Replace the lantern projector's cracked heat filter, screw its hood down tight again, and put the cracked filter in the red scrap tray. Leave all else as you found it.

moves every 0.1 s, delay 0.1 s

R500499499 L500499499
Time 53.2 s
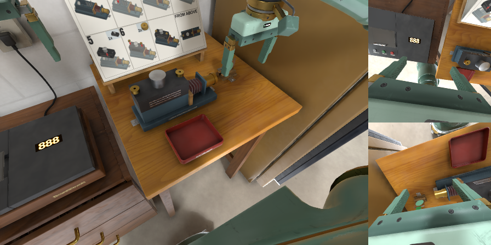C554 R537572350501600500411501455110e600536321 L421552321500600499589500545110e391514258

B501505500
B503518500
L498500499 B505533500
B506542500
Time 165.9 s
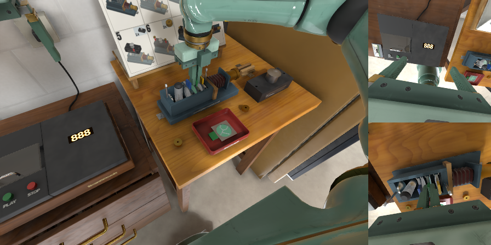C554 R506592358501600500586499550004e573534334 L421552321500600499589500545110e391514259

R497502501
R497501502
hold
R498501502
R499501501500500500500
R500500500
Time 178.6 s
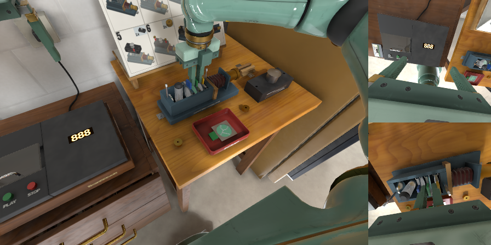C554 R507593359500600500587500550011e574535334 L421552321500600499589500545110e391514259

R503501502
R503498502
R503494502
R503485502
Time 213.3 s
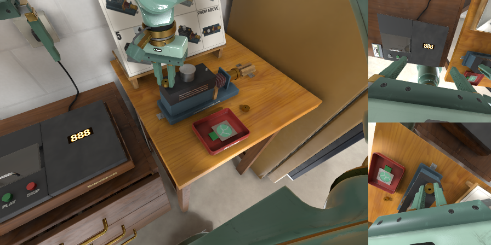C554 R485582346501600501404501528022e552506331 L421552321500600499589500545110e391514258

R500499499
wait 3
R499500499500476500515
R499500498500453500512
R500500498500444500500
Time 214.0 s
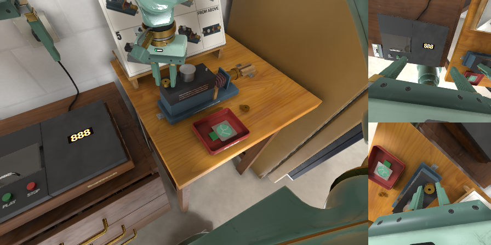C554 R485583346501600501400501495036e553509332 L421552321500600499589500545110e391514258

R500499499500444500500
R500500500500444500500
R500500500500444500500
R500500500500444499500
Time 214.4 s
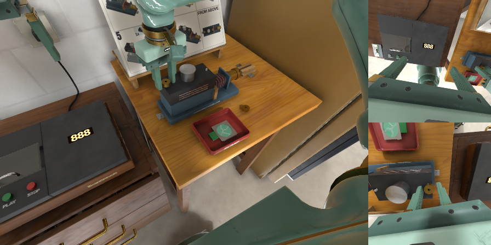C554 R485583346500600501437501422034e555517335 L421552321500600499589500545110e391514258

R501499499500444499500
R501499499500445500500
R500500499500444500500
R500500500500444500500
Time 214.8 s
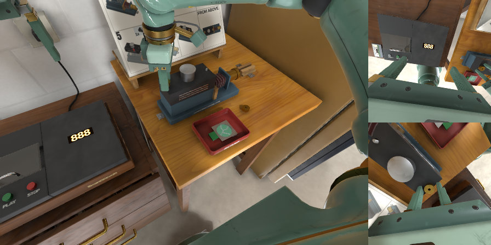C554 R485583346501600500515500401034e556525336 L421552321500600499589500545110e391514258

R500500500500444500500
R500499499501445500500
R500499499501444500500
R500500499500443499500
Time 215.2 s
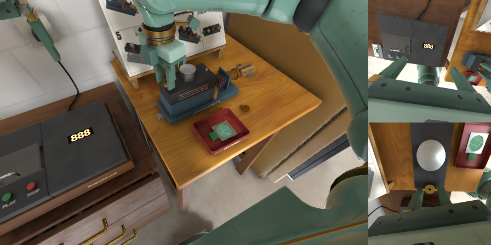C554 R485582346500600501584500446034e556532337 L421552321500600499589500545110e391514258

R500500500500444499500
R500500499500444500500
R501500499500445500500
R501500499500444500500
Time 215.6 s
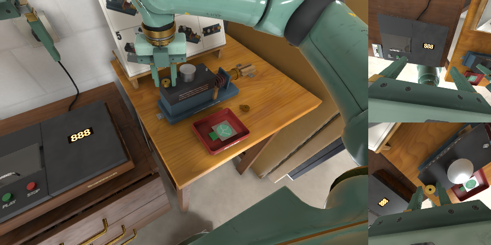C554 R485583346501600500597499526034e555539337 L421552321500600499589500545110e391514258

R500499499500444500500
R500500500500444500500
R500500500500444500500
R501500499500444500500
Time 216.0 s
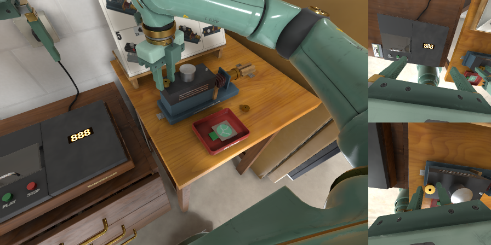C554 R485583346501600500545499589034e554546337 L421552321500600499589500545110e391514258

R501499499500445500500
R500499499500444500500e496511498
R500500500500448500466
R500500499500467500500
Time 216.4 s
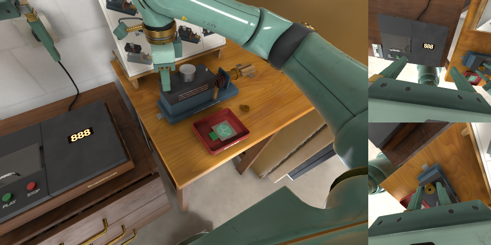C554 R485583346501600500466500594034e552551336 L421552321500600499589500545110e391514258

R500500499500493500500
R500499500501523500500
R500499500500545500500
R500499499500554500500
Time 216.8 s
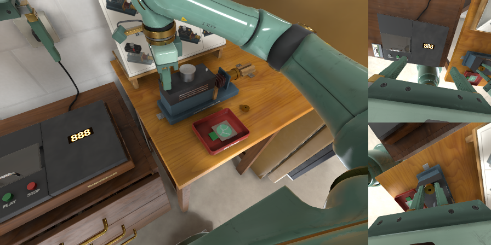C554 R485583346501600501489499599023e552549336 L421552321500600499589500545110e391514258

R500499499500556500500
R500499499500557500500
R500499499500557500500
R500499499500556500500
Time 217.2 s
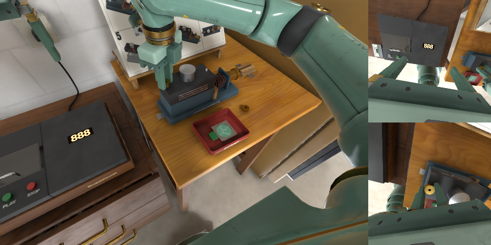C554 R485583346501600501567499574023e554541337 L421552321500600499589501545110e391514258

R500499499500556500500
R500500498500556500500
R500500498500556500500
R500500498500556500500
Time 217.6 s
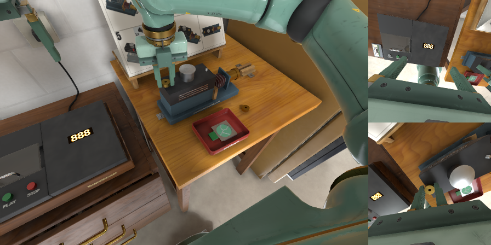C554 R485583346501600501600499500023e556533337 L421552321500600499589501545110e391514258

R499500498500556500500
R499500498500556500500
R499500498500555501500
R499500498500556501500
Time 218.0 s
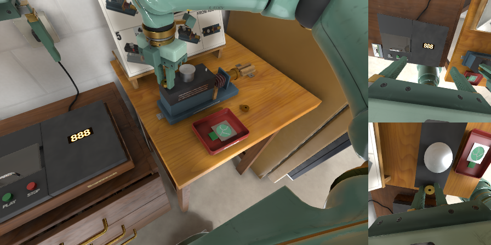C554 R485583346501600501567500426023e556526336 L421552321500600499589501545110e391514258

R499500499500555500500
R499500499500557500500
R498500499500557500500
R498500499500556500500
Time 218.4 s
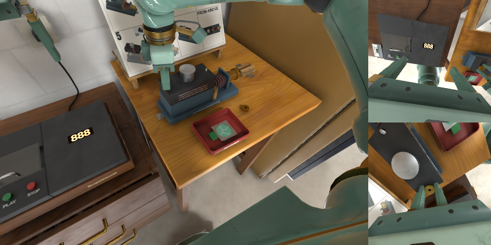C554 R485583346501600500490500400023e555519335 L421552321500600499589501545110e391514259

R498500499501556501500
R499500499501556501500
R499500500500556500500
R499500500500556500500
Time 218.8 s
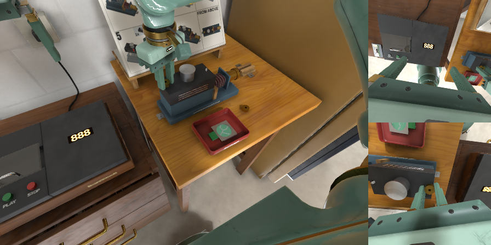C554 R485583346501600500420501441023e553512333 L421552321500600499589501545110e391514259

R499500500500556501500
R499500500501556501500
R499500500501552500500e497493497
R499500500500533500500
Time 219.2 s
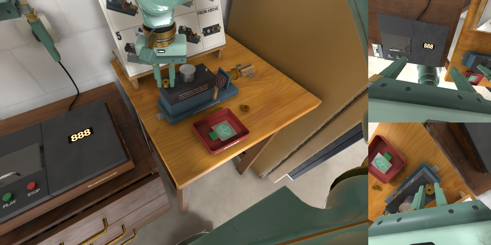C554 R485583346501600501402501518023e552506331 L421552321500600499589500545110e391514259

R499500500500512500500
hold
hold
R500500500500476500515
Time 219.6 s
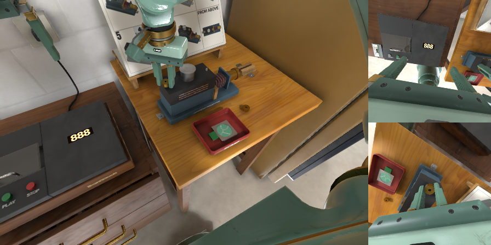C554 R485582346501600500404501529023e552506331 L421551321500600499589500545110e391514258

R500500500500453500510
R500500500500443500500
R500499500500443500500
R500499499500443500500
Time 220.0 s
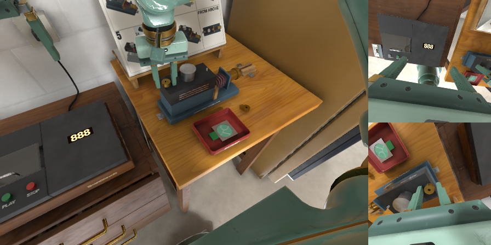C554 R485582346501600500411501455033e554513333 L421551321500600499589500545110e391514258

R500500499500443500500
R500500500500444500500
R501499500500444500500
R501499500501444500500
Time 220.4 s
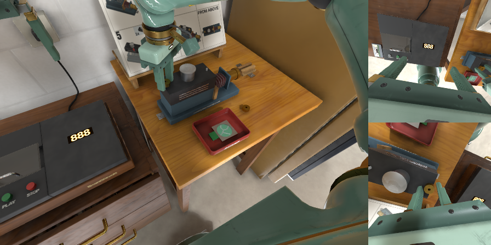C554 R485582346500600500475500403033e556521335 L421551321500600499589500545110e391514258

R500500499501444500500
R500500499500444499500
R500499499500444499500
R500499500500444500500
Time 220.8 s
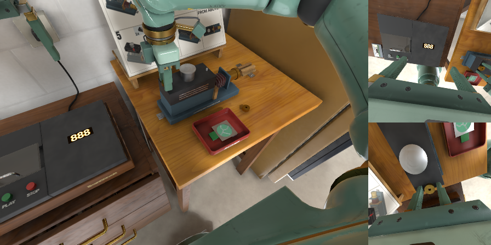C554 R485582346501600500555500416033e556528337 L421551321500600499589500545110e391514258

R501500500500444500500
R501500499500443500500
R500499499500444500500
R500499500501445500500
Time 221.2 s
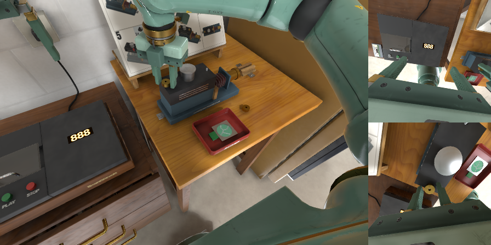C554 R485582346501600500599499484033e556535337 L421551321500600499589500545110e391514258

R500500500501444500500
R501500499500443500500
R501500499500443500500
R500500499500444500500
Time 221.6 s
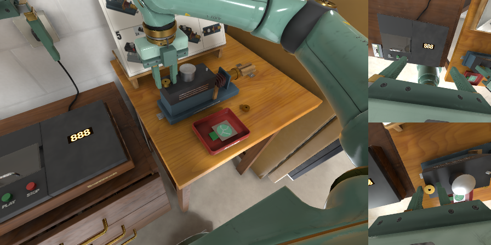C554 R485582346501600501577499563033e555542337 L421551321500600499589500545110e391514258

R500500499500445500500
R501499500500445500500
R501499500500444500500
R500500499500444500500e496510498
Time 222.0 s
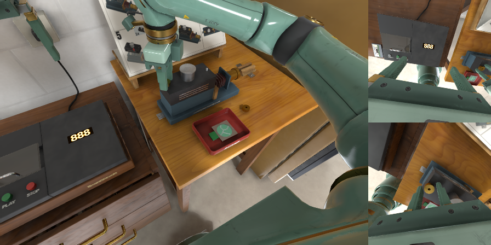C554 R485582346500600500505500600033e553549336 L421551321500600499589500545110e391514258

R500500499500448500466
R500499499501468500500
R500500500501494500500
R500500500500523500500
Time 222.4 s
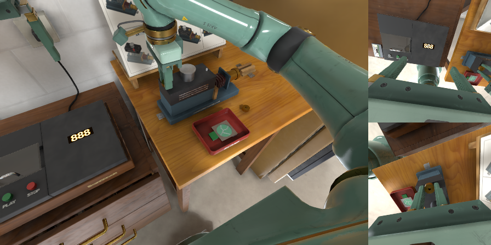C554 R485582346501600501459500591023e552552336 L421552321500600499589500545110e391514258

R500500500500545500500
R500500500500555500500
R500500500500556500500
R500500500500556500500
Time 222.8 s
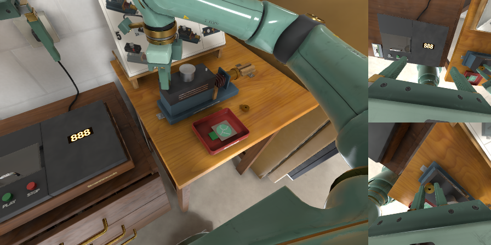C554 R485583346501600501531499595023e554545337 L421552321500600499589500545110e391514259

R500500500500556500500
R500500500500556500500
R500500501500556500500
R500500501500556500500
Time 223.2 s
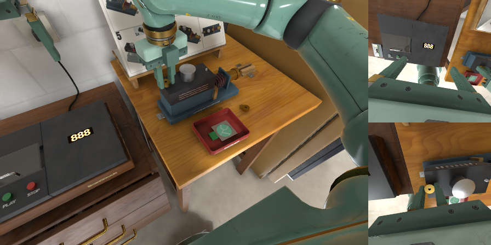C554 R485583346501600501591499541023e556537337 L421552321500600499589500545110e391514259

R500500501500556500500
R500500501500556500500
R500500501500556500500
R501500501500556500500
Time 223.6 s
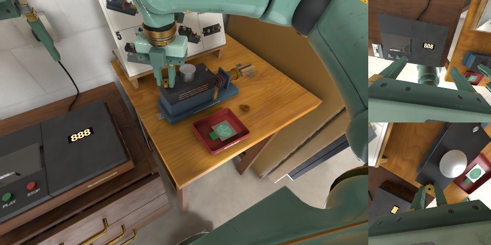C554 R485583346501600500591499460023e556530337 L421552321500600499589500545110e391514259

R501500501500556500500
R501500501500555500500
R501500501500556500500
R501500501501556500500
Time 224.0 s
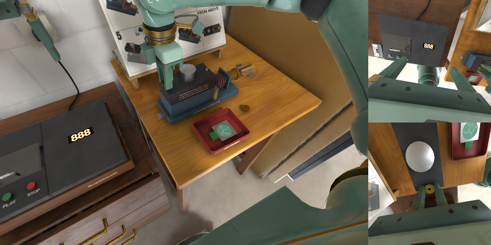C554 R485583346500600500532500405023e556523336 L421552321500600499589500545110e391514259

R501500500501556500500
R501501500500556500500
R501501500500557500500
R501501500500556500500
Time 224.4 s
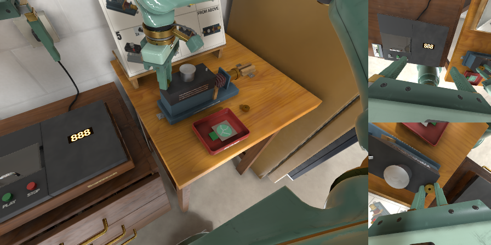C554 R485583346500600501451501413023e555516334 L421552321500600499589500545110e391514259

R501501500500556500500
R501501500500555500500
R501501500500556500500
R501501499500556500500
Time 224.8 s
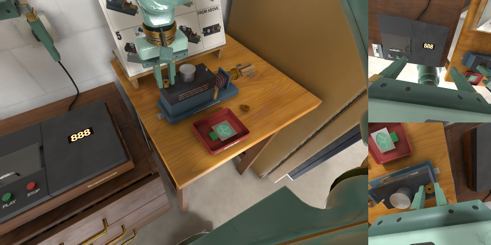C554 R485583346501600501402501478024e553509332 L421552321500600499589500545110e391514259

R501501499500553500500e496490496
R501500499500533500500
R500500499500512500500
R500499500500499500500
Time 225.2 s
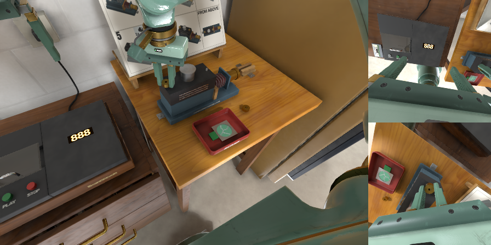C554 R485583346501600501404500528022e552506331 L421552321500600499589500545110e391514258

R500499500500497500500
hold
hold
hold
R501499500500516500500e501500500
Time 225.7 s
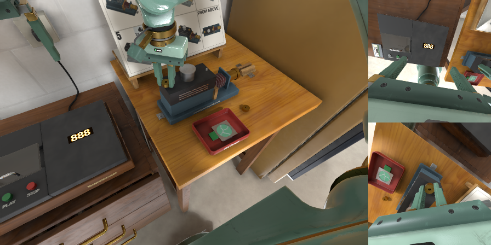C554 R485583346501600501403501526022e552506331 L421551321500600499589500545110e391514258

R501499500500534500500e501498499
R500500499500542500500
R500499499500485500500e500500500
hold
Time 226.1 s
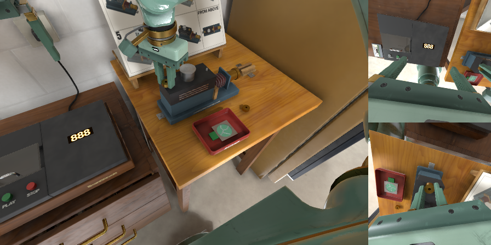C554 R485583346501600500419501558024e551505330 L421551321500600499589500545110e391514258

hold
hold
hold
R500499500500503500500
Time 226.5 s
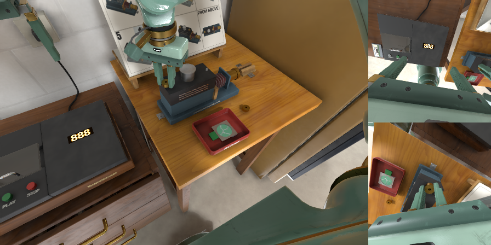C554 R485583346501600500406500535022e552506331 L421551321500600499589500545110e391514258

R500499500500507500500
R500499500500510500500
R500499499500500500500
hold
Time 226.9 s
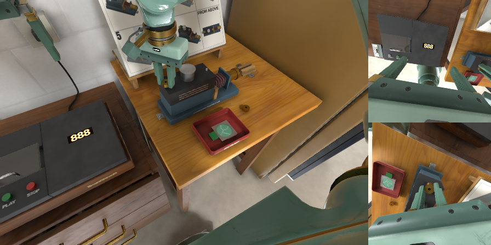C554 R485583346501600500409501541022e552505330 L421551321500600499589500545110e391514258

hold
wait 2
R500499499500499500518
hold
hold
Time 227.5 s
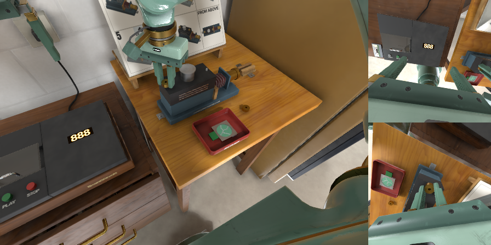C554 R485583346501600500408501539039e552505330 L421551321500600499589500545110e391514258

hold
hold
R500497500
R500493500
R501486499500499500500
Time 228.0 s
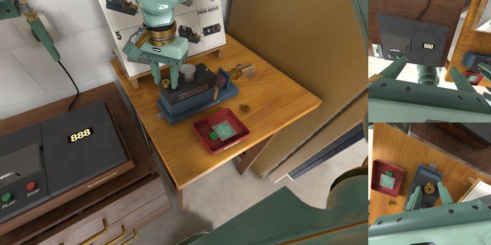C554 R485582346501600500408501538040e552505330 L421552321500600499589500545110e391514258

R503480498500497500500
R511477496500490500500
R520478492500481500500
R530484489500470500500
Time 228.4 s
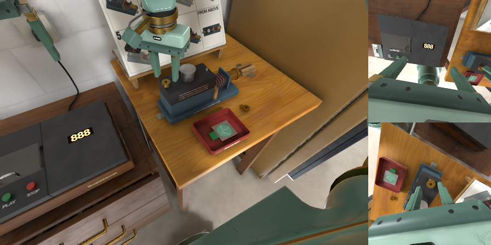C554 R488574345500600500404500528040e558502329 L421552321500600499589500545110e391514258

R538491487500461500500
R542501491500455500500
R544511496500453499500
R543519501500453499500
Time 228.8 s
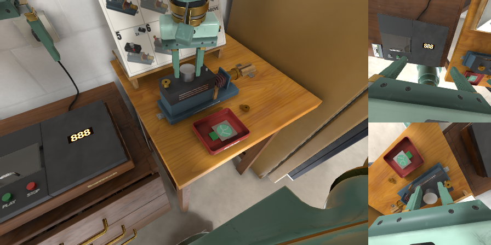C554 R504572341499600501404500471040e577509328 L421551321500600499589500545110e391514258

R542524505500453499500
R542527508500453499500
R542527508500454499500
R542527507500453500500
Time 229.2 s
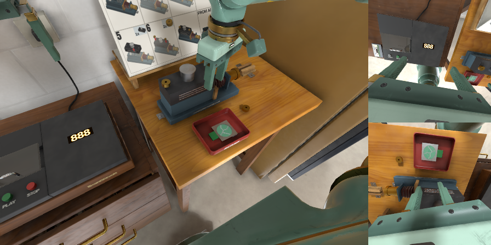C554 R522582343500600500446500416040e593524324 L421551321500600499589500545110e391514258

R542527508501452500500
R541526508501454499500
R540526508501455499500
R534524506501461499500
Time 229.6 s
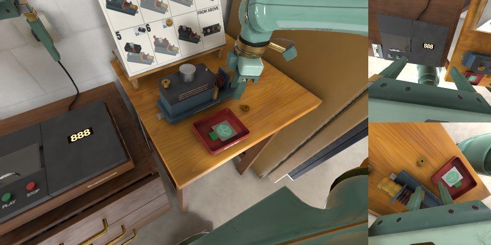C554 R540594346500600500512500401040e606534315 L421551321500600499589500545110e391514258

R526521504501470499500
R516515503500480500500
R508509502500490500500
R503504501
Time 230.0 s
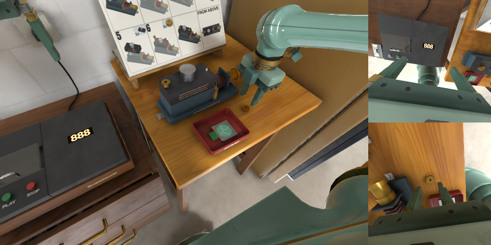C554 R549602348500600500549500413040e610537311 L421551321500600499589500545110e391514258

R501501499
R500500499500500500500
hold
hold
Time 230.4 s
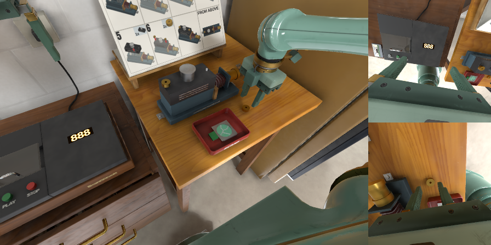C554 R550603348500600500550500414040e610537311 L421551321500600499589500545110e391514258

R500503499
R500507499
R500512498
R500516498
R500517498
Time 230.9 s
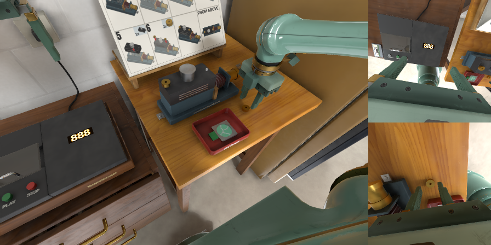C554 R550607348500600500550500413040e610538311 L421551321500600499589500545110e391514258

R501515499e498500502
R501510499
R500505500
hold
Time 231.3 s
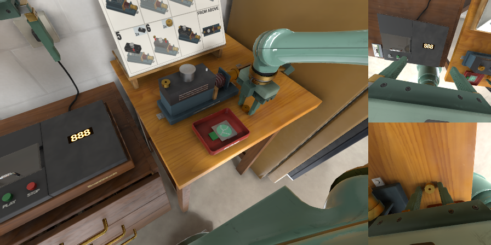C554 R550613348500600500550500413040e609538312 L421552321500600499589500545110e391514258

hold
R500499499500500500460
hold
hold
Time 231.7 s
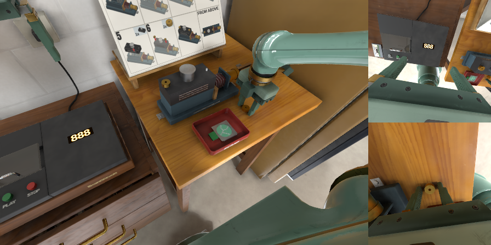C554 R550613348500600500550500413022e609538312 L421552321500600499589500545110e391514258

hold
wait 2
R500496500500499500500
R499490500500496500500
R497480501501487500500
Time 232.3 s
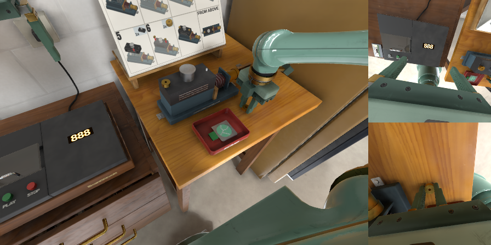C554 R550611348500600500552500415022e609538312 L421552321500600499589500545110e391514258

R495471501501478500500
R493464502500467500500
R491460503500458499500
R490457504500454499500
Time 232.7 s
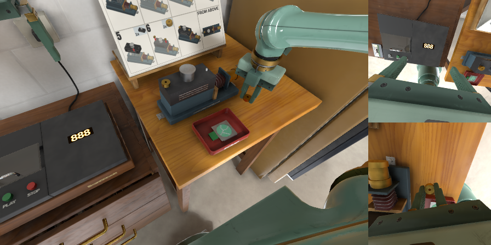C554 R547597349500600501585500447022e609535312 L421552321500600499589500545110e391514258

R489457504500453499500
R488460505500453500500e489486510
R486464505500452500500
R480472508500452500500
